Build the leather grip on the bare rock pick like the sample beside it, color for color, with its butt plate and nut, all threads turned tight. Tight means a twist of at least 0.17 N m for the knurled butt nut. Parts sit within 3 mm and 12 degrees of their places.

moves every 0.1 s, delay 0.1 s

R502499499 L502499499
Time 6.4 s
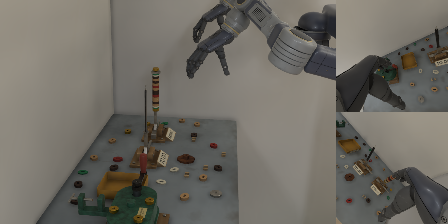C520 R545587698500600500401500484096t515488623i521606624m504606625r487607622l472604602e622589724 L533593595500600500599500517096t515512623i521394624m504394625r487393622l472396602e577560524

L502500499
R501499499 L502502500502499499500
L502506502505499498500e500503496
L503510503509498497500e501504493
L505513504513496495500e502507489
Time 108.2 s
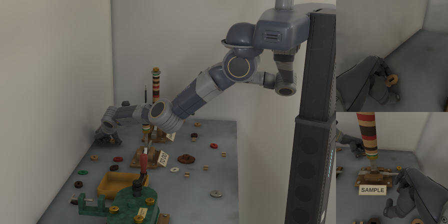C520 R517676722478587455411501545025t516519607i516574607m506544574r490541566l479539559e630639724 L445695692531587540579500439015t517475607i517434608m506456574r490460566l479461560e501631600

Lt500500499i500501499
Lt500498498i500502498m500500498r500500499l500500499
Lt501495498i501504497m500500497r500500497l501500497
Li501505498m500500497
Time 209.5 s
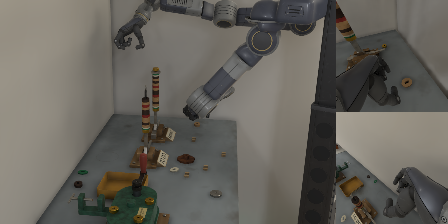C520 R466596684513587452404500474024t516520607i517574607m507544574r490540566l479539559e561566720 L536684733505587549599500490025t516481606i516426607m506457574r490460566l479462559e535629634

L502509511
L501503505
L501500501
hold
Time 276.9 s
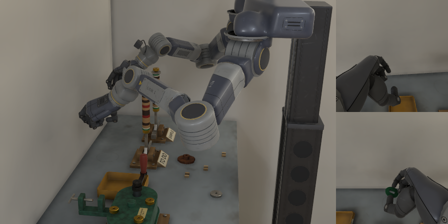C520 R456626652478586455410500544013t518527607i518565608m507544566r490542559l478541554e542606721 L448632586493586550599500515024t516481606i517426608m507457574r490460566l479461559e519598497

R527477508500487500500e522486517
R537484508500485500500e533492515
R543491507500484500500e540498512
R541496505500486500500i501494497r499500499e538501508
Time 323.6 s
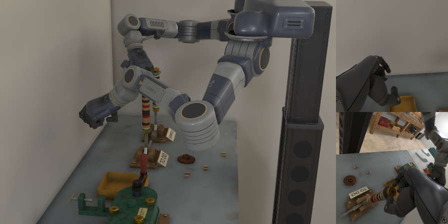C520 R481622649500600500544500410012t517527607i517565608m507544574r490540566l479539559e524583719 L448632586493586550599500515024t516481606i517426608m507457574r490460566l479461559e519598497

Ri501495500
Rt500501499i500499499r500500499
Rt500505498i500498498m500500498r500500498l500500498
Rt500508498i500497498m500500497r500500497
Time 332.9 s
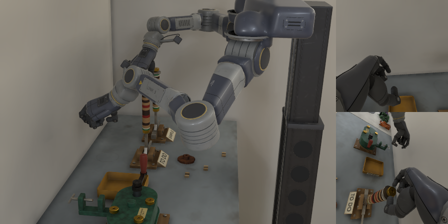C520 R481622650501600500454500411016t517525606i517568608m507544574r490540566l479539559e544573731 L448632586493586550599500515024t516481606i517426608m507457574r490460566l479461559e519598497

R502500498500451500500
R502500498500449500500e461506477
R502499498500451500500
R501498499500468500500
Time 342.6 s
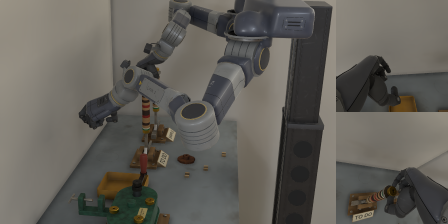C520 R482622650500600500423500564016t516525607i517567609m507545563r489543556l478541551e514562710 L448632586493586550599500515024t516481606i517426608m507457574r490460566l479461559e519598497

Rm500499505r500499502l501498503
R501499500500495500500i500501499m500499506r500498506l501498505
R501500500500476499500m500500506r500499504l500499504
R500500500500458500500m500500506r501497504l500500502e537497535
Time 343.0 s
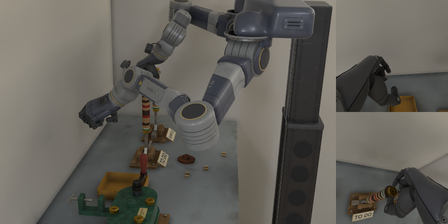C520 R482623650501600500414501551017t516525606i517569608m507544569r490541560l478539555e517562713 L447632586493586550599500515024t516481606i517426608m507457574r490460566l479461559e519598497

R500499501500451501500t501500500m500499505r500499505l500500502
R501499501500450500500e551501536
R501499500499453500500r500501503e546496525
R500499500499458500500m500500501l501500502e537494518
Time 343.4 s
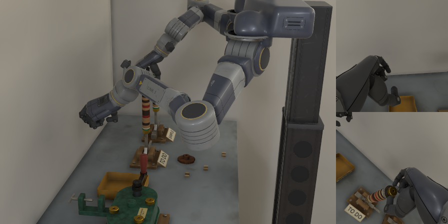C520 R482623650502600501401502489017t517525606i517569608m507543573r490540565l478539557e533562725 L448632586493586550599500515024t516481606i517426608m507457574r490460566l479461559e519598497

R500499499499461500500r500500501
R499499499499463501500
R499499499498465501500l500500501
R500499499499463501500e499537503
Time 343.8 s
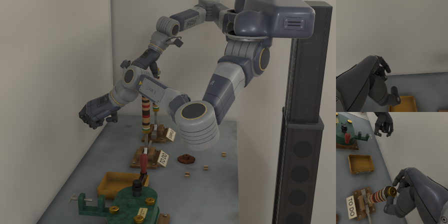C520 R481622650501600501423501436017t517525606i517569608m507543574r490540566l479539559e544562731 L448632586493586550599500515024t516481606i517426608m507457574r490460566l479461559e519598497

R501499500500460501500e491549497
R502500499500457500500
R502500498500452500500
R501500498500449500500e463511480
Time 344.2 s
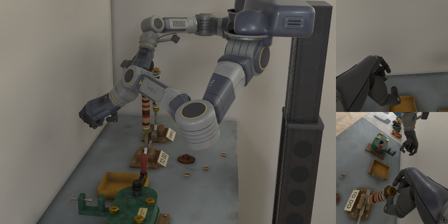C520 R481622650501600500474500403017t517525606i517569608m507543574r490540566l478539559e541578730 L448632587493586550599500515024t516481606i517426608m507457574r490460566l479461559e519598497

R501499498500449500500
R502499499500455500500e464499476
R502499499500474500500
hold
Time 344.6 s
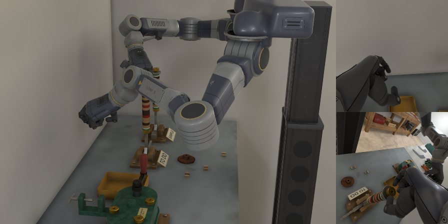C520 R481622649501600500542499409017t517525606i517569608m507543574r490540566l478539559e526581720 L447632586493586550599500515024t516481606i517426608m507457574r490460566l479461559e519598497

hold
Ri500495500
hold
Ri500495500
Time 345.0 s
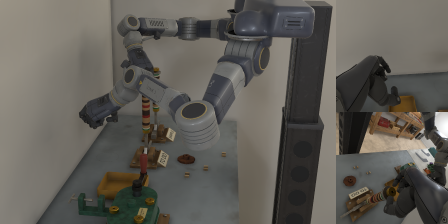C520 R481622649501600500544499410015t517525606i517567608m507543574r490540566l478539559e524581719 L448632586493586550599500515024t516481606i517426608m507457574r490460566l479461559e519598497

R501500500i501495500
Ri501495500
Ri500499500
Rt500503500i500498499m500500499r500500499
Rt500506499i500496498m500500497r500500497l501500498
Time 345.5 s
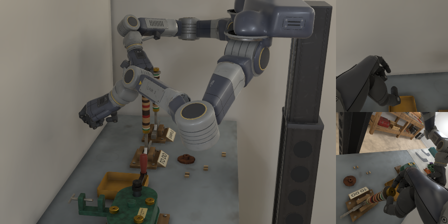C520 R481622649501600500544500410013t517525606i518562608m507543574r490540566l478539559e524581719 L448632586493586550599500515024t516481606i517426608m507457574r490460566l479461559e519598497

R501500501500506501500t500506498i501495497
R501500501500526501500m500500497r500500497l501500497e519500514
R501500501500543500500i501494497m500500497r500500497
R502500501500550500500m500500497r500500497l501500498e538496523
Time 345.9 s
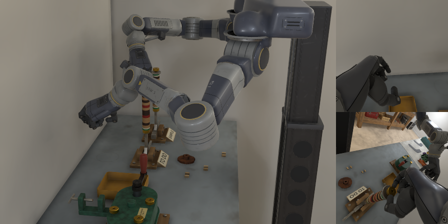C520 R481622649500600500519500402010t517528606i518563608m507544571r490540563l479539557e528581722 L447632586493586550599500515024t516481606i517426608m507457574r490460566l479461559e519598497

R502500500500550500500m500500497r500500497l500500498
R502500500500547500500e527481514
R502500500500544500500i501494497m500500497r500501497l500500498
R502500499500541500500
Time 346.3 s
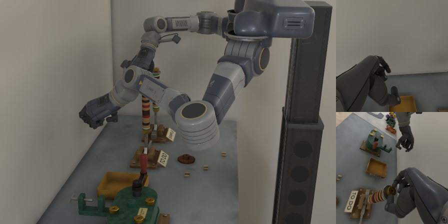C520 R481622650501600500442501419010t517529606i518564608m507544567r490540559l479539554e545573731 L448632586493586550599500515024t516481606i517426608m507457574r490460566l479461559e519598497

R502500499500538501500m500500497r500501498l500501498e500494501
R502500499501538500500e491508497 Le499501500
R502500499501540500500
R502500499501542500500m500501499r500501499l500501499
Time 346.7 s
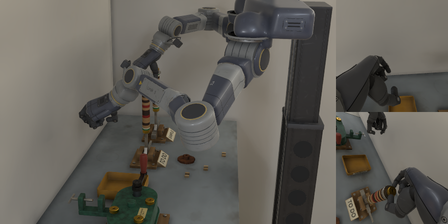C520 R481622651501600500406501465010t517529606i518564608m507544564r490541557l478540552e542572730 L448632587493586550599500515024t516481606i517426608m507457574r490460566l479461559e518599497

R502500499501546500500
R502500499501549500500
R502500499501551501500i501493498r499501499l500501499e446497462
R502500498501551500500t501502499i501494498e449483455
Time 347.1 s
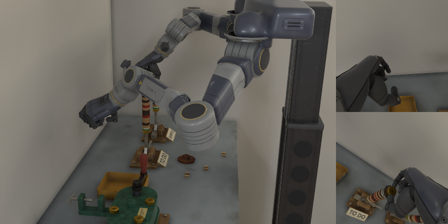C520 R482622651501600499404501526011t517529606i518564607m507545563r490542556l478541551e528571723 L448632586493586550599500515024t516481606i517426608m507457574r490460566l479461559e518599497

R502500499502536500500t500501499i500497499e466478466
R501499499502515500500t500499500i500500499r501499501l500499501
Rt500498500i500502500
Rt500497500i500503500
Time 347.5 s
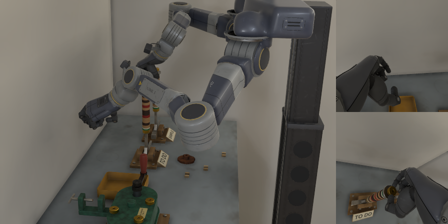C520 R482622650500600500423501564012t516528606i517566608m507545563r491541557l478541551e514565710 L448632586493586550599500515024t516481606i517426608m507457574r490460566l479461559e519598497

Rt500497500
hold
R501500500500485500500m500499505r500499502l500500502
R500500500500464500500m500500506r499499506l500500503e531493531
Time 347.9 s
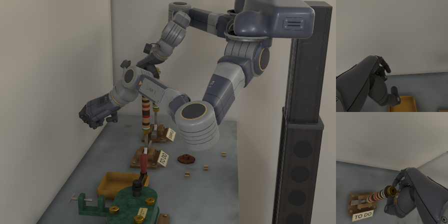C520 R482622650501600500417501556016t517525606i517568608m507544564r491541557l478541552e516565712 L447632586493586550599500515024t516481606i517426608m507457574r490460566l479461559e519598497

R501500502500452500500m500500506l501499503
R501499502499449500500m499500506l502497504e553503539
R500499500499452501500r500500502l501498503e549502531
R500499499499457501500m500500503r500500502l501499503e540495521
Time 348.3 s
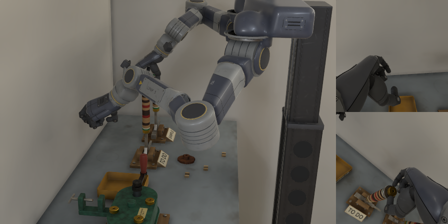C520 R482623650501600501401501487016t516525606i517568608m506544572r490540563l479539557e536564727 L448632587493586550599500515024t516481606i517426608m507457574r490460566l479461559e519598497

R500500499499460500500t501500500m500500502r500500502l500500502
R499499499499462500500r500500502
R499498499499463501500l500500501
R500498499499463501500
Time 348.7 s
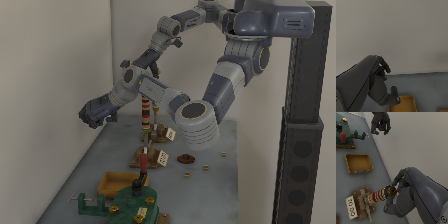C520 R481622650501600501424501435016t517525606i517568608m506544574r490540566l479538559e545565731 L448632586493586550599500515024t516481606i517426608m507457574r490460566l479461559e519598497

R501499499499461500500e492542497
R501500499500459500500e484547492
R501501499500455500500
R502500499500451500500
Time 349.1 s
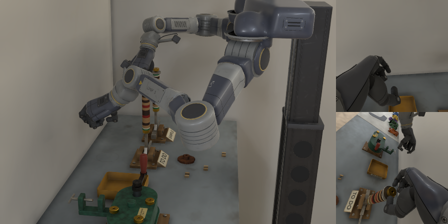C520 R481622650501600500477500403016t517525606i517568608m506544574r490540566l479538559e539581728 L448632587493586550599500515024t516481606i517426608m507457574r490460566l479461559e519598497

R502500498500449500500e462505478
R502499498500450501500
R501499499500466501500
R501499500500487500500
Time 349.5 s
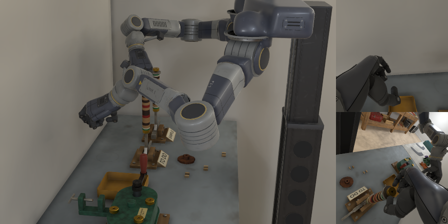C520 R481622649500600500542500409016t518525606i517568608m506544574r490540566l479538559e525582719 L447632586493586550599500515024t516481606i517426608m507457574r490460566l479461559e519598497

hold
Rt500502500i500497500
Rt500505500i500495500
R501500500i500495500
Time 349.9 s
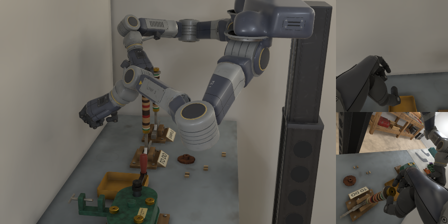C520 R481622649501600500544499410015t517526606i517567608m506544574r490540566l479538559e524582719 L448632586493586550599500515024t516481606i517426608m507457574r490460566l479461559e519598497

Rt500499500i501495500
Rt500499500i500499500
Rt500502499i500497498m500500499r500500499l500501500
Rt500506498i500496497m500500497r500500497l500501498
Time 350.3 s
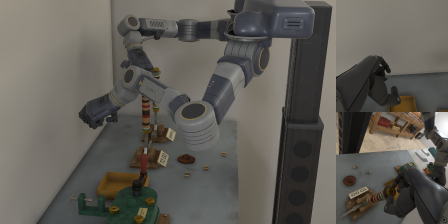C520 R481622649501600500544500410013t517526607i518563608m506544574r490540566l479538559e524582719 L448632586493586550599500515024t516481606i517426608m507457574r490460566l479461559e519598497

R501500500t500507497i501495497l501500497
R501500499500501500500t500505498m500500497r500500497l501501497
R501500499500517500500m500500497r500500497l501501498e513499510
R501500500500538500500m500500497r500500497l500500498
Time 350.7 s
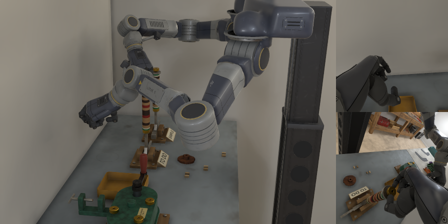C520 R481622649501600500540500408011t518528606i518563607m506544571r490540562l479540556e524582719 L448632586493586550599500515024t516481606i517426608m507457574r490460566l479461559e519598497

R502500500500549500500m500500497r500500497l500500498e538499524
R502500500500551500500
R502500500500548500500m500500497r500501497l500501498e531484517
R501500500500544500500
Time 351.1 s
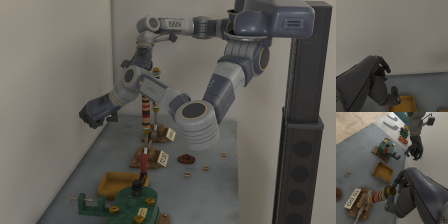C520 R481622650501600500462500408010t517529606i518564607m506544567r490540559l479540553e542579730 L448632587493586550599500515024t516481606i517426608m507457574r490460566l479461559e519598497

R501500500501542500500m500500497l500501498
R502500499501541501500e504483502 Le499501501
R502500499500540501500m500501498r500501499l500501499
R502500499500540500500
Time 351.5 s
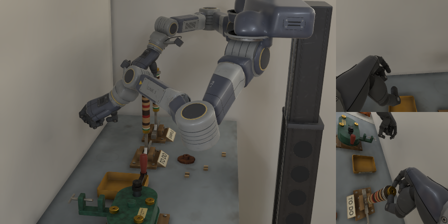C520 R481622650501600500415500447010t517529606i518564607m506544564r490541557l478541551e545571731 L448632586493586550599500515024t516481606i517426608m507457574r490460566l479461559e519599497

R502500499501540500500
R502500499501543500500i501494498r499501499
R502500499501547500500e452494473
R502500499501550500500
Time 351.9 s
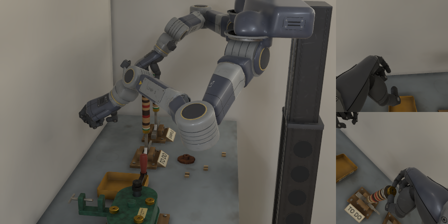C520 R482622650501600499400501509011t517529606i518564607m506545563r490542556l478542551e530568724 L448632586493586550599500515024t516481606i517426608m507457574r490460566l479461559e519599497

R502501499501551500500e447492456
R502500499502543500500e459478460
R501500499502524500500
hold
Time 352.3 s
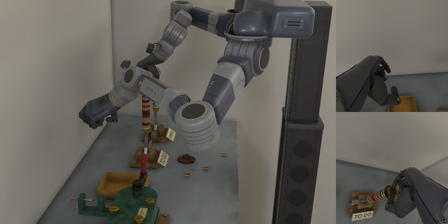C520 R482623650500600500422500563011t516529606i518565608m506545563r490542556l478542551e514563710 L448632586493586550599500515024t516481606i517426608m507457574r490460566l479461559e519599497

R501500500
hold
Rt501502499i501496499
Rt500501500i500499500
Rt500499500i500501500
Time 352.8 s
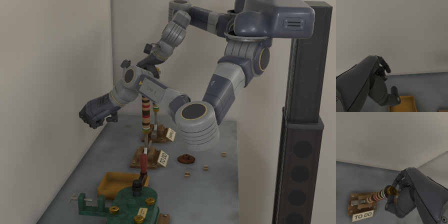C520 R482623650500600500423500564011t517529606i518565608m506545563r490542556l478542551e514563710 L448632586493586550599500515024t516481606i517426608m507457574r490460566l479461559e519599497

Rt499497501i499503500
Rt500496501
Rt500497500i500502500
Rt500499499m500499503r500499502l500499502
Rm500499507r500499504l501498503
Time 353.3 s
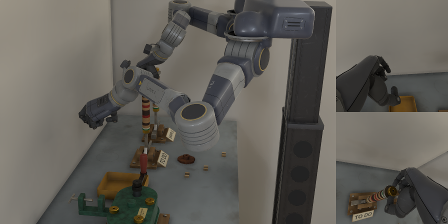C520 R482623650501600500423500563016t516525607i517568608m506545563r490542556l478542551e514563709 L448632586493586550599500515024t516481606i517426608m507457574r490460566l479461559e519599497

R501499501500492500500t501500500m500498507l501498506
R501499501500472500500m500500506r500499506l500500504e524494525
R501499501499456500500m500500505l500500503
R501499501499450500500r500499505l500500502e551498540
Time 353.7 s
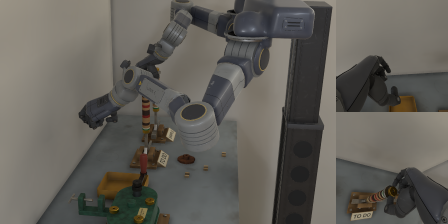C520 R482623650501600500408501540016t517525606i517568608m506543571r490540562l478540557e523562719 L447632586493586550599500515024t516481606i517426608m507457574r490460566l479461559e519599497

R501499501499451501500r500500502
R500499500500455501500r500500502e543496524
R500499499499458500500l501500501e533492514
R500499499499461500500
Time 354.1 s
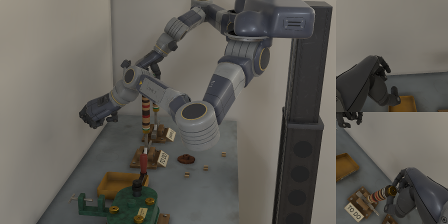C520 R482623650501600501402501478016t517525606i517568608m506543574r490540565l478540558e538561728 L448632587493586550599500515024t516481606i517426608m507457574r490460566l479461559e519599497

R499499499499464501500
R499499500499465501500l500499501
R500499500499462500500e496541501
R501499499499459500500e487551495
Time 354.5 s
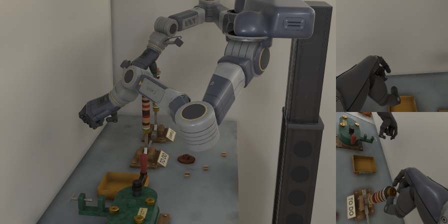C520 R481622650501600500434501425016t517525606i517568608m506543574r490540566l479539560e545569731 L448632586493586550599500515024t516481606i517426608m507457574r490460566l479461559e519599497

R502500499500456500500
R501500499500452501500
R501500498500449501500e463509479
R502500498500449500500
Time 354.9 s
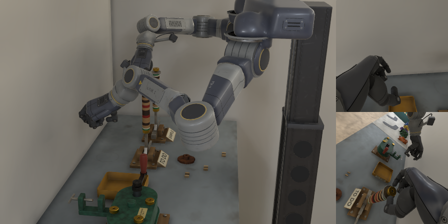C520 R481622650501600500488500401016t517525606i517568608m506543574r490540566l478539560e537581727 L448632586493586550599500515024t516481606i517426608m507457574r490460566l479461559e518599497

R502499498500459500500
R502499499500479500500e482497487
hold
hold
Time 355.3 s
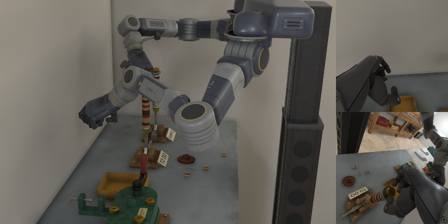C520 R481622649501600500544499410016t517525607i517568608m506543574r490540566l478539560e524580719 L447632586493586550599500515024t516481606i517426608m507457574r490460566l479461559e519599497

Ri500495500
R501500500500500500500
Ri501495500
Ri501495500
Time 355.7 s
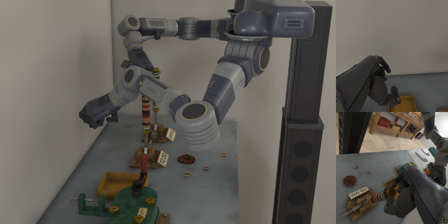C520 R481622649501600500544500410014t517525606i517565608m506543574r490540566l478539560e524581719 L448632586493586550599500515024t516481606i517426608m507457574r490460566l479461559e519599497

Ri501495500
Rt500502500i500499499
Rt500505499i500497498m500500499r500500498l501500498
Rt500507498i500495497m500500497r500500497
R501500500500510501500i501494497l501501497
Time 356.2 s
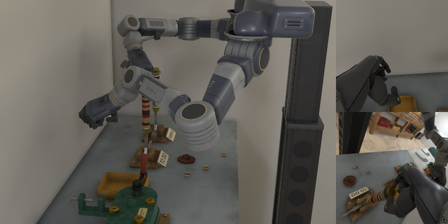C520 R481622649501600500544500410011t517527607i518562608m506543573r490540565l479539559e524581719 L448632586493586550599500515024t516481606i517426608m507457574r490460566l479461559e519599497

R501500500500530501500m500500497r500500497e524501517
R501500501500545500500m500500497r500500497l501500497
R501500501500550500500m500500497r500500497l500500498e537494522
R501500501500549500500m500500497r500500497l500500498
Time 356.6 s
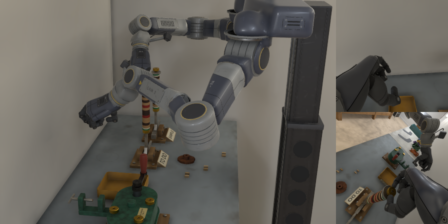C520 R481622650501600500496500400010t517528607i518563608m506543569r490540562l479539555e533581725 L448632586493586550599500515024t516481606i517426608m507457574r490460566l479461559e519599497

R501500500500546500500m500500497r500501497l500500498
R501500500500543500500e516472509
R502500500500541500500m500500497r500501498l500501498e508475504
R502500500501539500500
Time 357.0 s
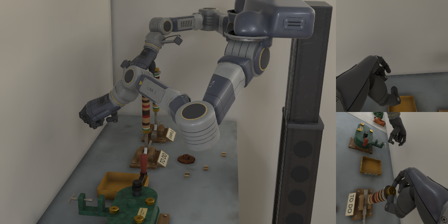C520 R481623650501600500434500425010t517528607i518563608m506543566r490541558l479540553e545572731 L448632586493586550599500515024t516481606i517426608m507457574r490460566l479461559e519599497

R502500500501538500500e488489494
R502500500501539500500m500501499r500501499l500501499
R502500499500541500500
R502500499501545500500
